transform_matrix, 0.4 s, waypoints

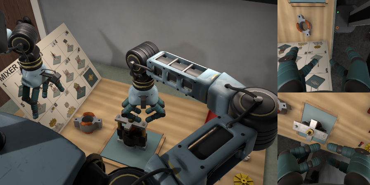R 434 -131 192, -1 0 -100, 34 -94 0, 12, tips 19 -14 109, 19 14 109, -19 14 109, -19 -14 109. L 392 194 211, 0 -1 -100, -100 6 0, 112, tips 19 64 132, 19 -71 129, -19 -24 131, -19 24 131. Base. Camera -116 -324 780, 72 27 -64, 34 -94 -1
right matrix: 0.942 0.335 -0.005 0.434 0.335 -0.942 -0.003 -0.131 -0.006 0.001 -1.000 0.192; gripper: 0.012; thumb: 0.019 -0.014 0.109; index: 0.019 0.014 0.109; middle: -0.019 0.014 0.109; ring: -0.019 -0.014 0.109
left matrix: -0.057 -0.998 -0.002 0.392 -0.998 0.057 -0.010 0.194 0.010 0.001 -1.000 0.211; gripper: 0.112; thumb: 0.019 0.064 0.132; index: 0.019 -0.071 0.129; middle: -0.019 -0.024 0.131; ring: -0.019 0.024 0.131
base: 0.000 0.000 0.000

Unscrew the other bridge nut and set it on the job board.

right matrix: 0.942 0.336 0.000 0.435 0.336 -0.942 0.002 -0.131 0.000 -0.002 -1.000 0.182; gripper: 0.010; thumb: 0.019 -0.013 0.108; index: 0.019 0.012 0.107; middle: -0.019 0.012 0.108; ring: -0.019 -0.012 0.108
left matrix: -0.057 -0.998 -0.003 0.392 -0.998 0.057 -0.009 0.194 0.009 0.002 -1.000 0.211; thumb: 0.019 0.064 0.131; middle: -0.019 -0.024 0.132
